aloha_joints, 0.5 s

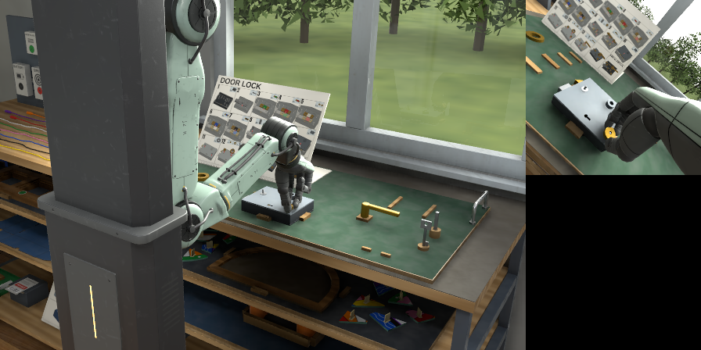R joints 8 -11 125 10 -78 -15, 486 -4 65, 1 0 -100, 99 14 1, 13, tips 15 37 148, 32 70 151, 8 68 149, -13 52 67. Torso joints 731. Base. Camera -799 -758 735, 78 51 -37, 55 -83 1
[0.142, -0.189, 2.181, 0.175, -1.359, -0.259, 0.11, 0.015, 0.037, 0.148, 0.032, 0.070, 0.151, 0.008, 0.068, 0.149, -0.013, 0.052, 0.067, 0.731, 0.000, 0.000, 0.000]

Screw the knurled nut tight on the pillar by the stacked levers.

[0.011, -0.208, 2.201, -0.093, -1.350, 0.141, 0.00, 0.029, 0.061, 0.140, 0.028, 0.053, 0.144, 0.007, 0.058, 0.144, -0.013, 0.051, 0.068, 0.731, 0.000, 0.000, 0.000]
